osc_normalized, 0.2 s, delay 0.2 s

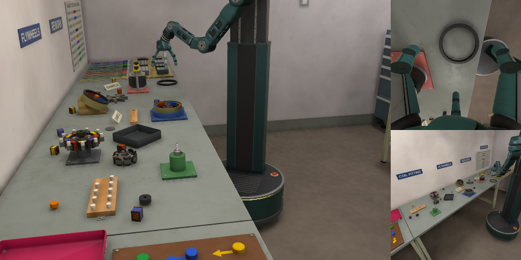R -64 -521 904, 1 1 -100, 0 100 1, 148, tips 0 -84 152, 73 42 152, -73 42 152. Base. Camera 2051 518 1321, -87 -35 -34, -36 93 -2

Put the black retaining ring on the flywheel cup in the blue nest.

[-0.034, 0.001, -0.105, 0.009, -0.011, -0.036, -1.00, 0.000, 0.000, 0.000, 0.000, 0.000, 0.000, 0.000, 0.000, 0.000, 0.000, 0.000, 0.000]
